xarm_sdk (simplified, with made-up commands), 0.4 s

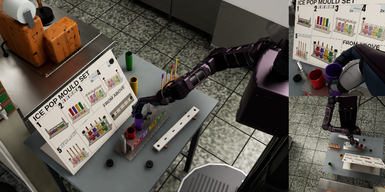R 470 83 150, 13 67 -73, 99 -17 2, 30, tips 13 17 104, 18 60 105, 4 60 106, -10 54 103, -24 55 92. Base. Camera 156 710 1220, 25 -55 -80, -90 -43 1
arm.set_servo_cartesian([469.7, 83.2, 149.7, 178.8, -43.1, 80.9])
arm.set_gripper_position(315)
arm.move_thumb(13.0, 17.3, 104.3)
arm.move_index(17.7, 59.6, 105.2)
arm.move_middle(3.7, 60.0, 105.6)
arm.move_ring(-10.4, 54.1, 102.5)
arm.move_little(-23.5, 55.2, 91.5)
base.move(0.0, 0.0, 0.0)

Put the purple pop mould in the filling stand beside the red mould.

arm.set_servo_cartesian([469.5, 83.0, 111.7, 178.9, -43.1, 80.9])
arm.set_gripper_position(160)
arm.move_thumb(13.5, 26.5, 103.0)
arm.move_index(17.3, 54.2, 104.1)
arm.move_middle(3.9, 55.6, 104.5)
arm.move_ring(-10.4, 54.4, 102.4)
arm.move_little(-23.6, 55.1, 91.5)
base.move(0.0, 0.1, 0.0)
